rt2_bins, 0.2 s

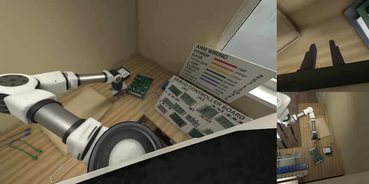R 654 15 72, 0 0 -100, 36 -93 0, 30. Base. Head -15 55. Camera 240 -19 688, 56 -15 -82, -26 -97 0

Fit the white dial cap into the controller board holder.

0 107 169 128 128 128 128 186 128 128 128 128 128
